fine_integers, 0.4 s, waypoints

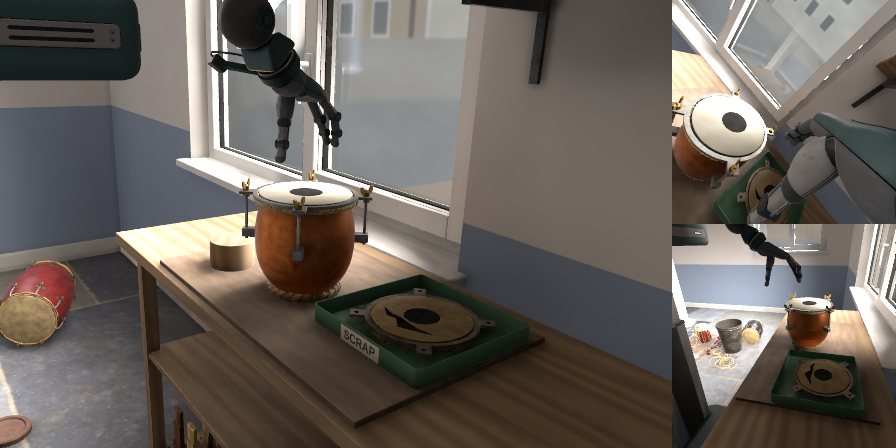R 462 127 1116, 13 4 -99, 96 26 14, 96, tips 15 -13 123, 21 106 124, 4 106 125. Camera -34 -671 1274, 55 78 -30, 82 -57 4
46196,12674,111554,18508,24296,1666,9600,1532,-1251,12293,2088,10556,12406,404,10632,12530

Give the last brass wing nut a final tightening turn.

done
